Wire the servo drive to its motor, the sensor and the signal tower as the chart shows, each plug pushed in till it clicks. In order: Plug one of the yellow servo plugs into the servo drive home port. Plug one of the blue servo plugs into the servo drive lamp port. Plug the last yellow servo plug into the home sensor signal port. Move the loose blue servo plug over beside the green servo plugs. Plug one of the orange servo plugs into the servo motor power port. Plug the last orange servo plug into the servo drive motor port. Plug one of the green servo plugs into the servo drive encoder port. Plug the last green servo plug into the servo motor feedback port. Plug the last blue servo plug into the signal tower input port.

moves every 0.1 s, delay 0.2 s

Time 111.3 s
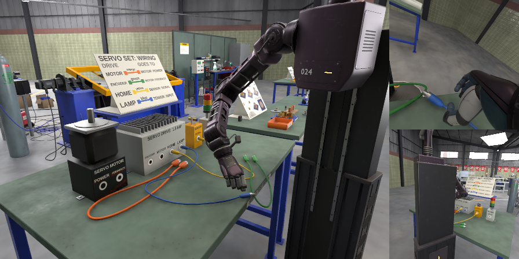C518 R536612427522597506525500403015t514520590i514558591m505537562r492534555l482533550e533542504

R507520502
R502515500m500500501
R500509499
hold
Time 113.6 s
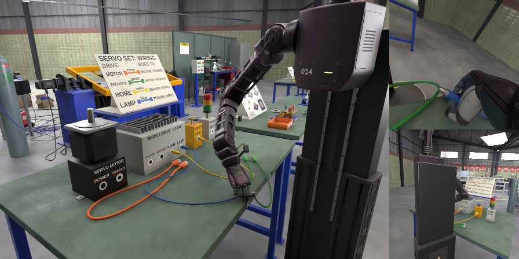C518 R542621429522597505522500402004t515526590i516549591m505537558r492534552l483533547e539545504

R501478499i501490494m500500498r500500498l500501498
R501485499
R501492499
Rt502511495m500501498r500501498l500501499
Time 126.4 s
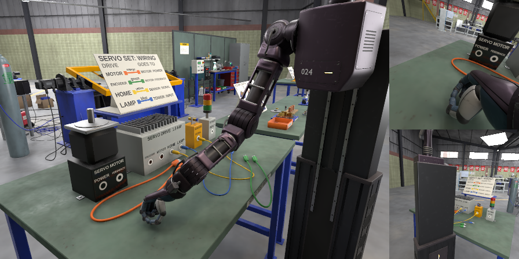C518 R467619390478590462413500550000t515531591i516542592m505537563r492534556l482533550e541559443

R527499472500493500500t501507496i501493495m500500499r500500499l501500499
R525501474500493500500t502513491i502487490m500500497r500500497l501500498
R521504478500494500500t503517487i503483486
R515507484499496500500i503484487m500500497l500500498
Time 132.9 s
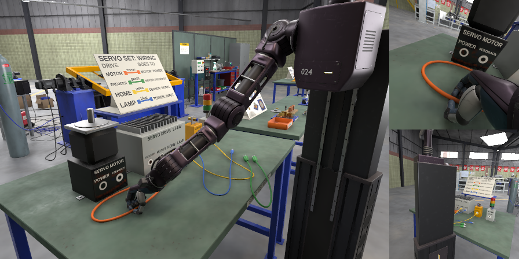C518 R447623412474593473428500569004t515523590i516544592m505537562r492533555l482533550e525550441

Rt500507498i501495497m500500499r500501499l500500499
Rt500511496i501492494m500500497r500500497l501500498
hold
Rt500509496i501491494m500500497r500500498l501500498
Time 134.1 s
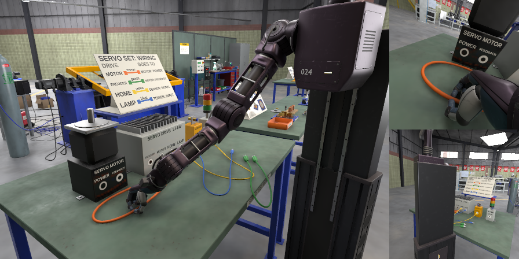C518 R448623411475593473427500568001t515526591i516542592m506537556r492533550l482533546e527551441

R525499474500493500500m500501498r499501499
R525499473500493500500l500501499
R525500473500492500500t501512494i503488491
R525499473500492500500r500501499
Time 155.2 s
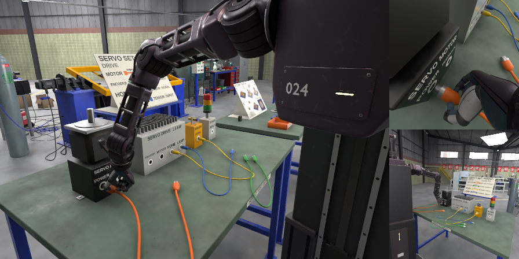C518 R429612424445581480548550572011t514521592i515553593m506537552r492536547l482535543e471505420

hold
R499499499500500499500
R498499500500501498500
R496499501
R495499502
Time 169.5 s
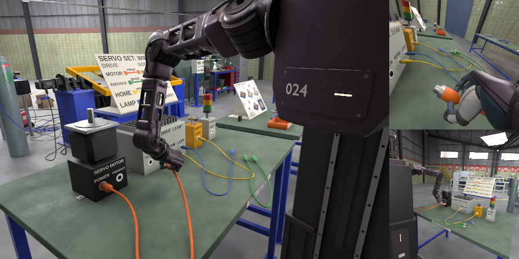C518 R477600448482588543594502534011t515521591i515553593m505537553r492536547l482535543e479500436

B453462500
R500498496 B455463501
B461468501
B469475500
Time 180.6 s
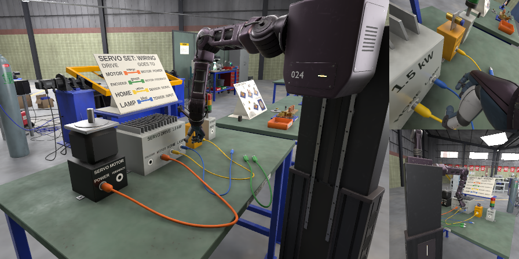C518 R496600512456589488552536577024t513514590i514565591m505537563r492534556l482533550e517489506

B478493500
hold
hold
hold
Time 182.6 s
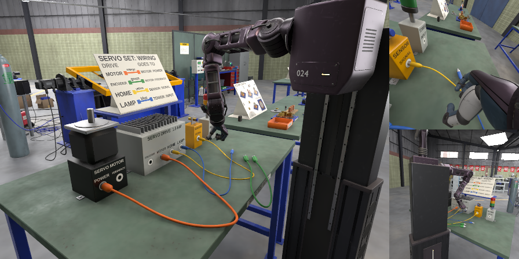C518 R523598509462590520582523552019t514517590i514560591m505537561r492534555l482533549e520493513

R555513470509532490500
R552518472508531490500
R544520476506526491500
R535518481504521493500
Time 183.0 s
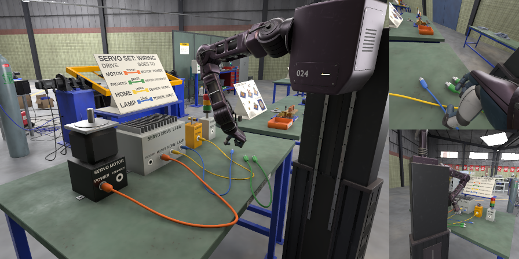C518 R544601498486589543599508515021t513516590i514563591m505537562r492534555l482533550e514504507

R521512488502512496500e495515489
hold
hold
hold
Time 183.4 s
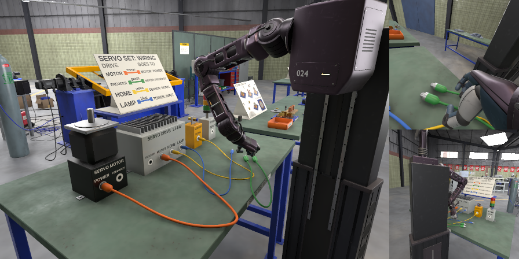C518 R556607492504587549600500491021t513516590i514563591m505537562r492534555l482533550e511515500

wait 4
R500501499
hold
hold
hold
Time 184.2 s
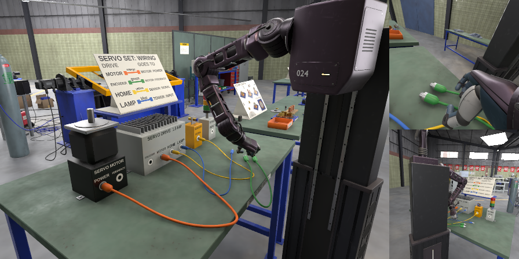C518 R556607492504587548600500491021t513516590i514563591m505537562r492534555l482533550e511515500

R502504508
R503509518500499500500t500503500i500497500m500500499r500500499
R504516528m499500500r500500501
R504520531500498500500t501505499i501495499m500500499r500500499l501500499
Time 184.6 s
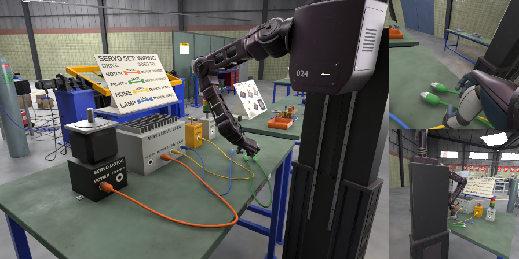C518 R557609495504587548600500491021t513516590i514562591m505537562r492534555l482533550e512516501

R503523525t500501500i500499500m500500501r500500501l501500500
R502523514t500503499i500496499m501500500r500500499
R501519505t500498501i500501501m500500501r500500501l500500501
R500514500t500499501
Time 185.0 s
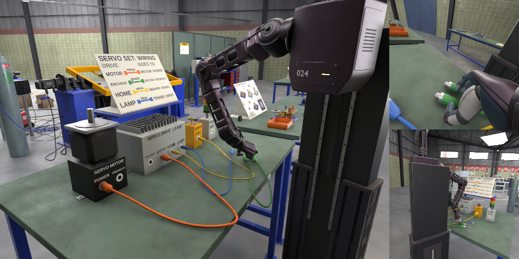C518 R558618505503587548600500493015t514520590i514558591m505537562r492534555l483533550e513520500

hold
R500503499
hold
hold
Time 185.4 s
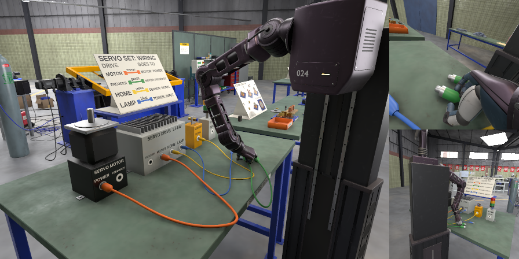C518 R558621505503587548600500493016t514519591i514559591m505537562r492534556l482533550e513523498

hold
hold
hold
hold
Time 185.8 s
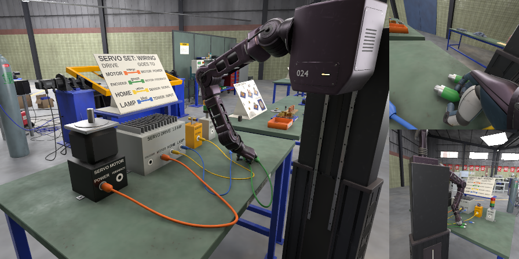C518 R558622505503587548600500493016t514519591i514559591m505537562r492534556l482533550e513524498

hold
hold
hold
R501499502
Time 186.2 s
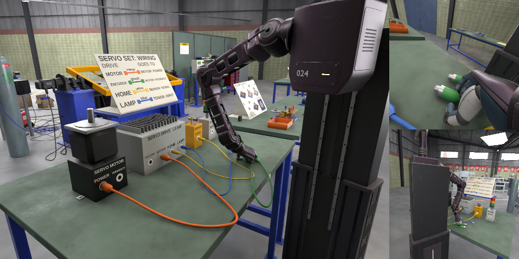C518 R558622505503587548600500493016t514519591i514559591m505537562r492534556l482533550e513524498

R501498504
hold
hold
R500500500
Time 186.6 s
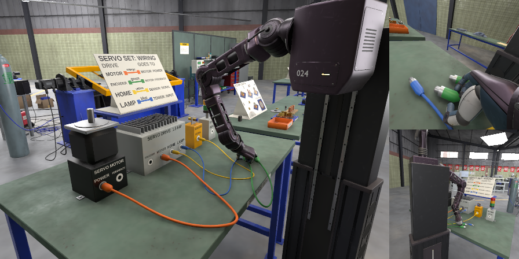C518 R558621507503587548600500493016t514519591i514559591m505537562r492534556l482533550e514523499

Rt501505500i500495500
hold
hold
Ri501495500
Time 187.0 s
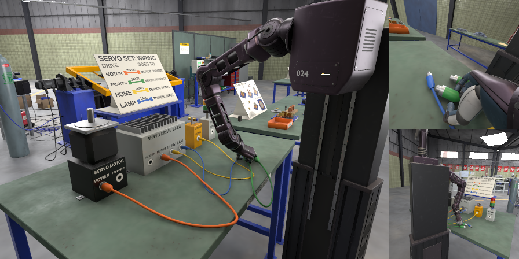C518 R558621507503587548600500493014t514521591i514557592m505537562r492534556l482533550e514523499

Rt500499499i501498499r500500499
Rt500505497i501492496m500500498r500500498l500500498
Rt501512494i502487493m500500497r500500497
Rt501515494i502486493l501500498
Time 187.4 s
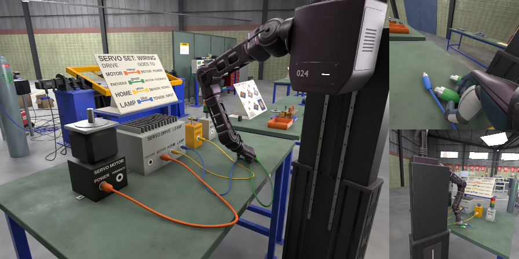C518 R558621507503587548600500493011t514522591i515554592m505537563r492534556l482533550e514523499

R501496499m500500497r500500498l501500498
R501490499r500500498
R500482499t502514494i503486493m500500497r500500498l500500498
R500475499r500500498l500500498
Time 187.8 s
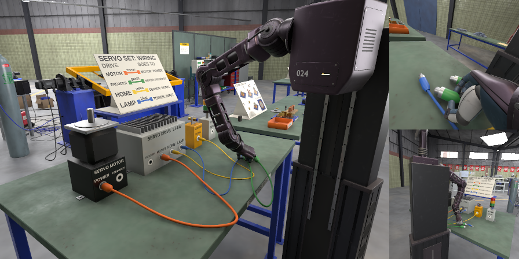C518 R558620507503587548600500493008t514524590i515553591m505537558r492534552l483533547e514522499

R500474499
R501477499m500500498r500500498l500500498
R501485499
R500492499
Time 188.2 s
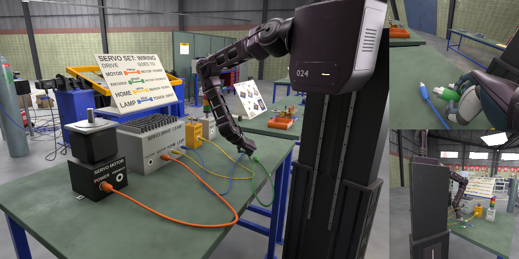C518 R558612507503588548600500493008t514524591i517553592m505537556r492533551l482533546e514516503

Rt502514493m500500498r500501498l500501499
R500499499
hold
Rm500501499r499501499l500501499
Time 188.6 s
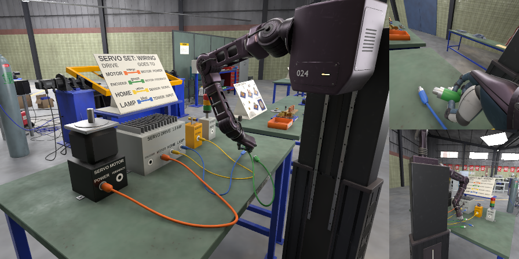C518 R558609507503587548600500493008t514524591i518553592m505537554r492534548l482534544e514512504

hold
hold
hold
hold
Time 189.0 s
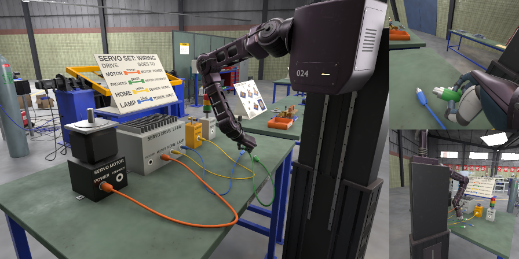C518 R558609507503587548600500493009t514524591i518553592m505538553r491535547l482535543e514512505

hold
hold
hold
hold
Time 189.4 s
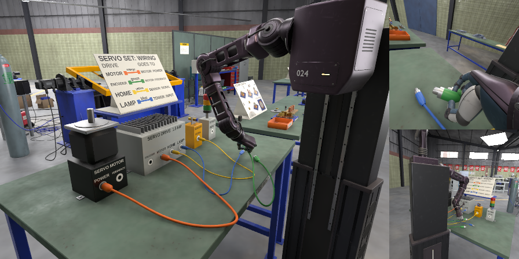C518 R558609507503587548600500493009t514524591i518553592m505538553r491535547l482535543e514512505

R488495493500496502500t503515492i500485491r500501499
R474491486500493505500t503516492
R458488479500489508500
R449488474500487510500t503516492i499484491
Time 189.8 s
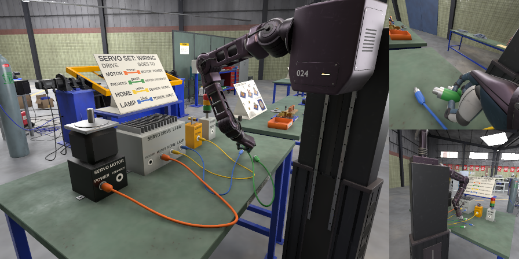C518 R555608506500588548600502496009t514524591i519553592m505538553r491535547l482535543e514512505

R445489473499485511500
R444491472498485511500
R445494473497484510500
R446497472496484509500
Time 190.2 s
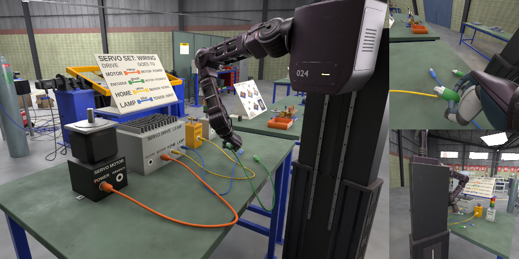C518 R532603496478587545597516516008t515524591i515552592m505538553r491536547l482535543e512507504

R446500473495483508500e489502488
R447502473495483508500
R446503473494482507500
R448504473493482507500
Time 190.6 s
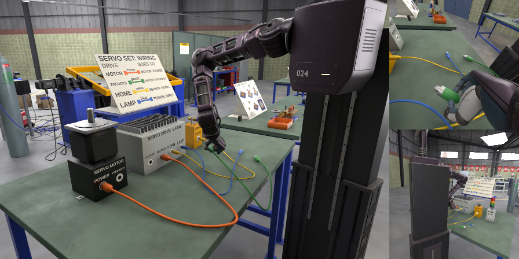C518 R513603487462586535591527533008t516524591i515552592m505538553r491536547l482535543e509508501

R447505474492482506500
R448505474492482506500
R447505474492482505500
R448505474492482505500
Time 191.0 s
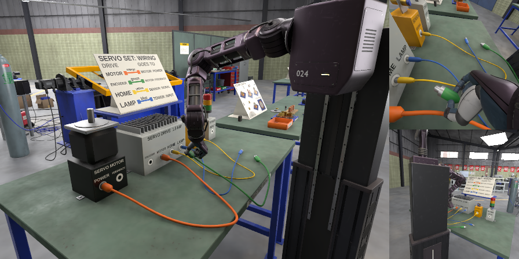C518 R492605476449585516578538550008t516524591i515552592m505538553r491536547l482535543e506509497

R455504478493485504500e492501488
R465503483494488504500
R480501490497493502500
R493500496499497501500
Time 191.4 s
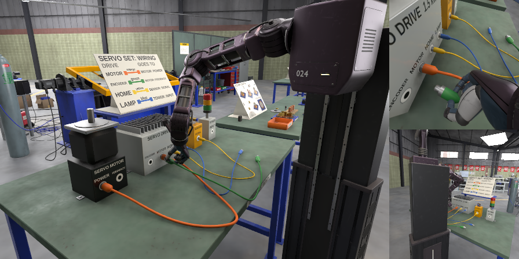C518 R472607467443582496563547561009t516524591i515552592m505538553r491536547l482535543e502511492

hold
hold
hold
R501500499
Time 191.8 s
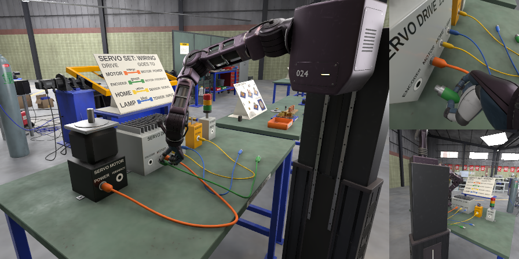C518 R468607465442581492560549563009t516524591i515552592m505538553r491536547l482535543e501511490

hold
hold
hold
hold
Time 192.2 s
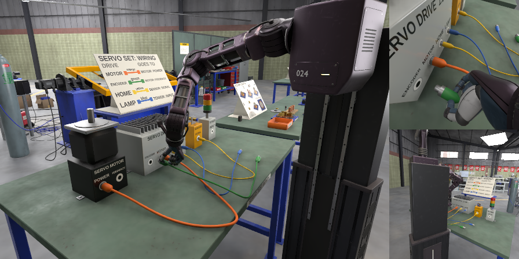C518 R468607465442581492560549563009t516524591i515552592m505538553r491536547l482535543e501511490

hold
Rt500516492i503485491
hold
hold
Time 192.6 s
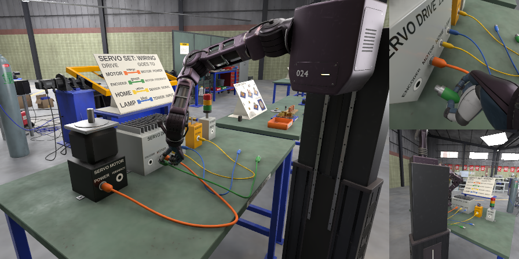C518 R469607465442581492560549563008t515524591i515552592m505538553r491536547l482535543e501511490

hold
R499501502503497498500
R496503504506495496500
R493506506510493494500
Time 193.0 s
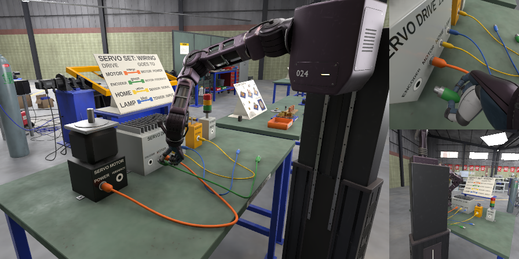C518 R468607466443582492560548564008t515524591i516553592m505538553r491536547l482535543e501512490

R491507506512491493500
R490508508513490493500
R490507508513490494500
R491505507509493496500
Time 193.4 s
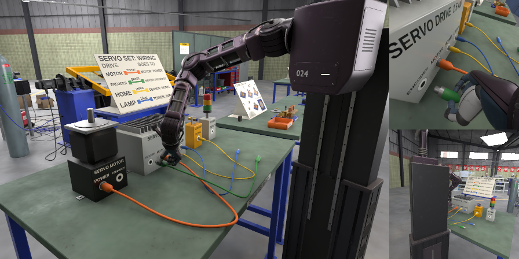C518 R466610468450587497556535575008t514524591i516553592m505538553r491536547l482535543e499514486

R492502506505497498500
R495500504
hold
hold
